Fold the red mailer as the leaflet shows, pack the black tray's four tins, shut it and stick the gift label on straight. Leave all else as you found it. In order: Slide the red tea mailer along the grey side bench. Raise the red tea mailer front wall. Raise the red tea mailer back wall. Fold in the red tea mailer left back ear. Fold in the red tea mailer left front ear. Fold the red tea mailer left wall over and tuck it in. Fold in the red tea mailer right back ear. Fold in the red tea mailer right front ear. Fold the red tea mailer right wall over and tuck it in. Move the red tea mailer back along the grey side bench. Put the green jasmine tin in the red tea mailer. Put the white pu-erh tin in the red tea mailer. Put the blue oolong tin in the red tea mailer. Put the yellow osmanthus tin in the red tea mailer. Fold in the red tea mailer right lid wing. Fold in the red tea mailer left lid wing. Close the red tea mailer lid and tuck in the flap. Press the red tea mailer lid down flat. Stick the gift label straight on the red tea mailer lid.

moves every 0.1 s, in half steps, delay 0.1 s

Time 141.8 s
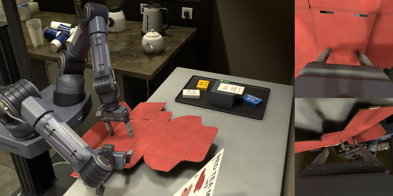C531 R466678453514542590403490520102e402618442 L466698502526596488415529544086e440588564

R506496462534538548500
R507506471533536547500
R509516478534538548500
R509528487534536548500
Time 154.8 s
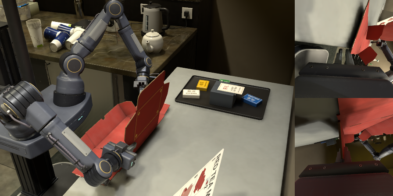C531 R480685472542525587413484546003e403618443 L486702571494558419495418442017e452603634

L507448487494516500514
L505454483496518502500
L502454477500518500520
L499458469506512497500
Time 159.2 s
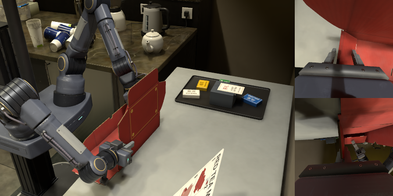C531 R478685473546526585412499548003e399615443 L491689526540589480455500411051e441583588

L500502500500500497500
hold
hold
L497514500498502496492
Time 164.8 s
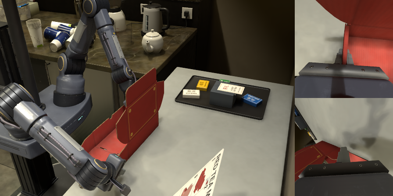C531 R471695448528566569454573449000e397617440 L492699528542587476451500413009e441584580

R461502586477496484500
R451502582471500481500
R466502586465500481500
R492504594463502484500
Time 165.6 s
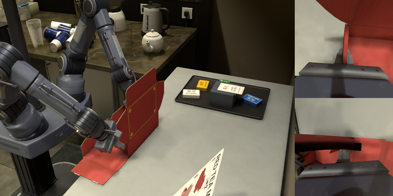C531 R471696481545583533470549418000e388592458 L492699528542587476451500413009e441584580

R537502507
R513502501
R501502499499502499500
hold
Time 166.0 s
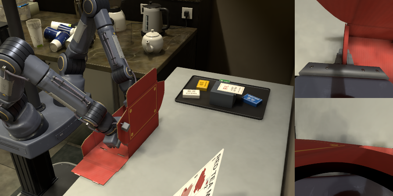C531 R477696483549584525470543415000e395591465 L492699528542587476451500413009e441584580

R499502501500500500500
hold
hold
hold
hold
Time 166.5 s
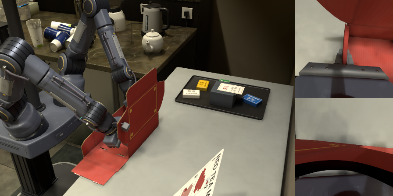C531 R477696483549584525470543415000e395591465 L492699528542587476451500413009e441584580

R499502499
R499504499
hold
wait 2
R454500482519496506500
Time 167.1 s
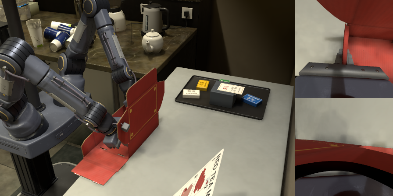C531 R477697482549584525470543415000e395591465 L492699528542587476451500413009e441584580

R412496462536494514500e432512432
R399492439539494514500e426512436
R406492437533494512500e435508456
R399494441520496505500
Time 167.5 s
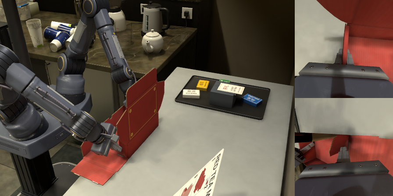C531 R461696473541580544469558425000e381594452 L492698528542587476451500413009e441584580

R389496457
R383500470
R385504486499500499500
R399506523496500493500
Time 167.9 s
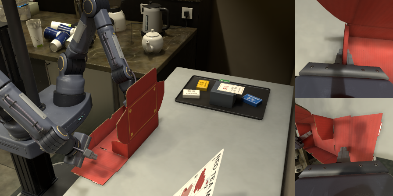C531 R441695465540577549469562428000e369591452 L492698528542587476451500413009e441584580

R423506557491500489500
R488504563493500496500
R553502546497500506500
R590502518502500518500
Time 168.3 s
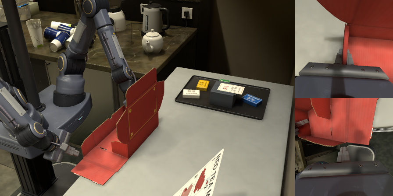C531 R427695473544578546472560425000e359586458 L492698528543587476451500413009e441584579

R598500501502502527500
R591502514501502528500
R581504540500502527500
R558506567500500527500
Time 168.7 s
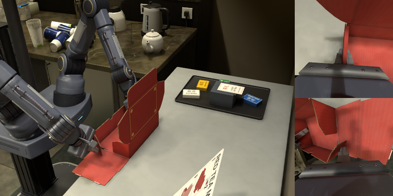C531 R446695477530583547462555426000e376589456 L492699529542588477452500412009e441584580

R531506584498500526500
R503506579498500520500
R488506566499500516500
R487504537
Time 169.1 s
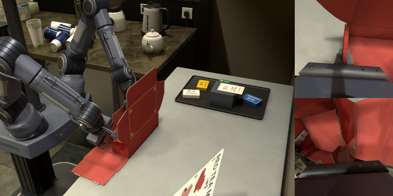C531 R454696492515588546453547425000e390590463 L492699528542587476451500413009e441584580

R495502506500500500500
R504498455501502487500
R504496408503502476500
R475496392503502470500
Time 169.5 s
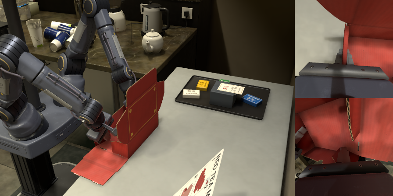C531 R453696493514588546452547425000e390589464 L492699528542587476451500413009e441584580

R440496403505506469500
R423502415510518474500
R423508418519528480500
R423512415525534482500
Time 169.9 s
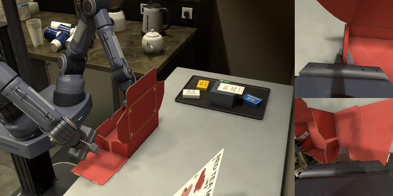C531 R443696472535580548459559431000e372590454 L492698528542587476451500413009e441584580

R425512416526536483500
R426512418526538483500
R432510423523536484500
R456508451514522488500
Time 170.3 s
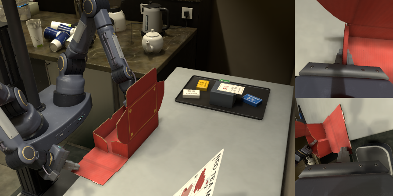C531 R427698454558565549452576456000e358594447 L492698528542587476451500413009e441584580

R484504482505508494500
hold
hold
R499502501
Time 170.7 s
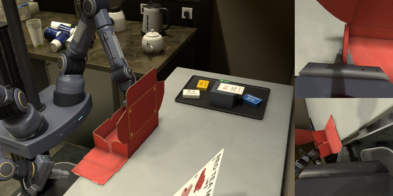C531 R422698447566558547453581466000e354596444 L492698528542587476451500413009e441584580

hold
R499520501
R496550502
R502562510
R512548528
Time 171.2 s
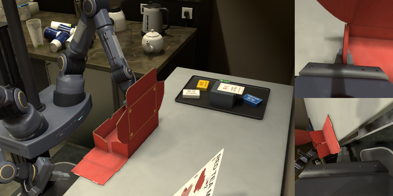C531 R421705448566558547453581466000e355602439 L492699528542587476451500413009e441584580

R521520542500500500510e518508492
R521490542500498500500e515486511
R517466529500494500500
R508450512501492499500
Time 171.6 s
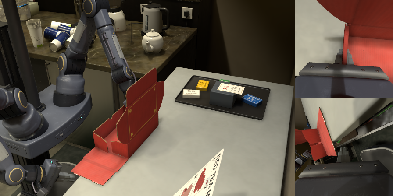C531 R425708454566558548453581466000e358602439 L492698528542587476451500413009e441584580

R506444505503488497511
R507448504503484497500
R513452507503482497514
R520454511501480496500
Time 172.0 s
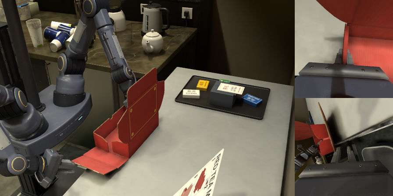C531 R427697456562557554457582463021e358596445 L492699528542587476452500412009e441584580

R533456512498480493515
R547460511493480493500
R559464513490482493514
R569468517488482492500
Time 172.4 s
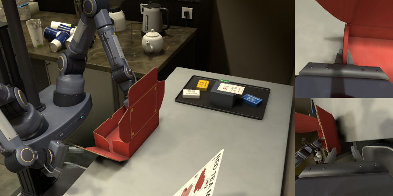C531 R433687458556556561466583456049e360593447 L492699529542588477452500412009e441584580

R572472523488484489500
R577474528490484488500
R579480533491486486500
R583488534491488483500
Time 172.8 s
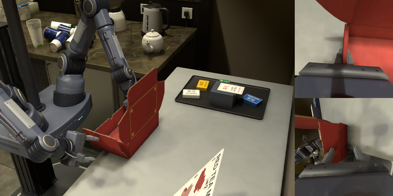C531 R448681463552557564479581445063e366594448 L492699528542588477452500412009e441584580

R572498546491492483500
R559508563492496485500
R538518562484502493496
R520522537468510505500
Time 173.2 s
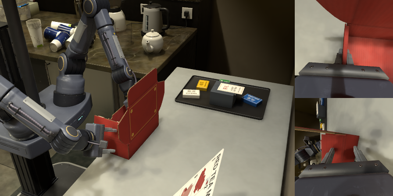C531 R464680472553555564492579439063e374597446 L492699528542588477452500412009e441584580

R508520518455516513494
R503518508451518517500
R503518503452518516496
R503516500454518512500
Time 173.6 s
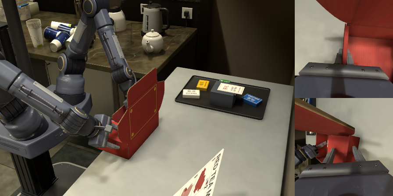C531 R467683478553574541480559421057e377589456 L492699528542588477452500413009e441584580

R501514499455518510496e527462588
R501512499458518510500e530468597
R503514497462518508497e538474609
R503520497462520508500e548484627
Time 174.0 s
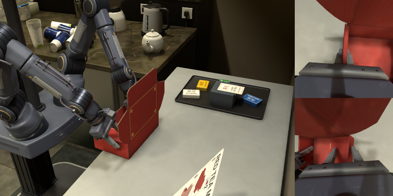C531 R467686478550586509466529411049e382581474 L492699528542588477452500413009e441584580

R501524499464520510500e556494645
R500518497475514507500e541502609
Re517504552
R497506494496502502500
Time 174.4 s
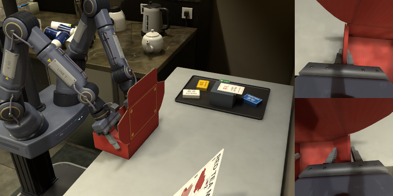C531 R468689478546587483454507411046e392579499 L492699528542588477452500413009e442584580

R497506497
hold
R497506500499502501497
R497514500494502503500
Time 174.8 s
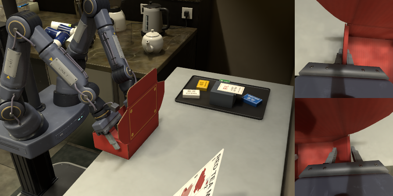C531 R468689477546587481454505412046e392579502 L492699528542588477451500413009e441584580

R499524501492502503494
R497528500492502503500
R496526499496502502482
R494520495
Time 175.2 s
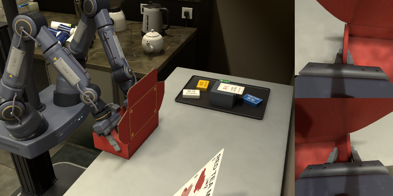C531 R468692477544586476452500412040e396581507 L492699528542588477451500413009e442584580

R496512496501498501490
R493506490501500501490
R490506488500500500490
R491502486499500501490
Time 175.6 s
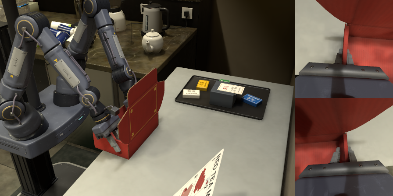C531 R467694475545586477452501413023e396581506 L492699529542588477451500413010e442584580

R492502488497500503490
R495500490496500504490
R497500494496500504492
R497500497497500503493
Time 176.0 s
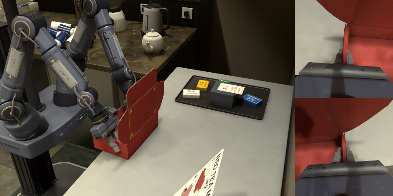C531 R466693474545586477452502412014e395581504 L492699528542588476451500413009e441584580

hold
hold
R500516500
R500528500500498500497
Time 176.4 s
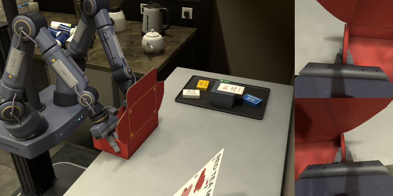C531 R466693473544587476451500413009e396581505 L492699528542588476451500413009e441584580

R499540501
R497548500
R497550500
R497548500
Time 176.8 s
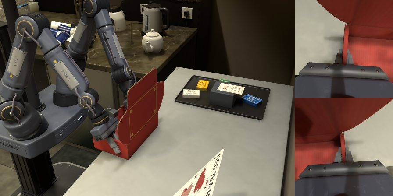C531 R466695473544586475451500413010e398582506 L491699528541588477451500413009e442584580

R497542500
hold
hold
R497514500 L504496498497500494500
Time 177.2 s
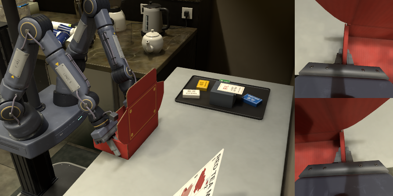C531 R466698473544586476452500412009e400583506 L491699528541588477451500413009e442584580

R496500502 L501490499
R496482502 L500474500
R496468502 L501462499
R496476502 L500472500
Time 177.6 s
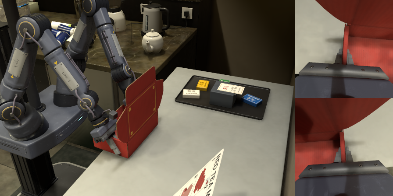C531 R466695474545586476452501412009e398583506 L491696528543587477451500413009e440583582

hold
L501498499
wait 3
L501496499
L504496498
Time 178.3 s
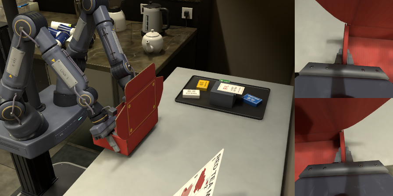C531 R466693474545586476452500412009e395581506 L491693528543587476451500413009e440582585

hold
L503498500497498497500
hold
hold
B501502497
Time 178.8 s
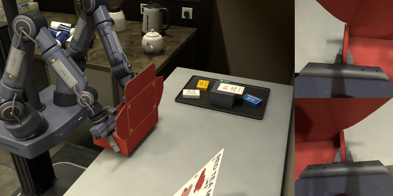C531 R466693474545586476451501413009e395581506 L492693528543587477451500413009e440582585

B503509487
B507518472
B512528457
B516535445
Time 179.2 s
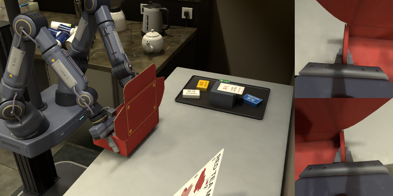C531 R465693472544586474448501415009e396581507 L493693526542587475448501415009e444582585

B518541435
B520544430
B521547426
B521547425
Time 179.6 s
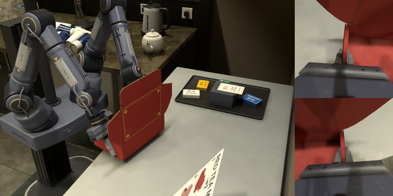C531 R463693467539586466433501425009e401581514 L500693515537587468433500426009e462582581

B520545428
B519541435
B516535444
B512527457
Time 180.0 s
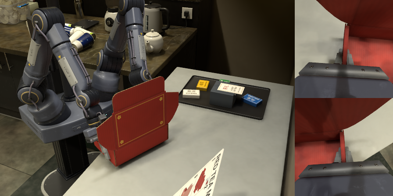C531 R459693461531586459419501441009e408581520 L505693500529587461419500441009e482582573

B508519469
B504510484
hold
hold
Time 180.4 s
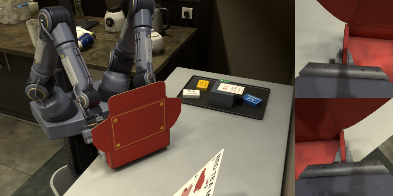C531 R457693459526586456414501449009e412581523 L506693493525587458414500449009e490582568

hold
hold
R516506501500498500500 L517508505500498500500
R531512499500496500500 L534514507499494499500
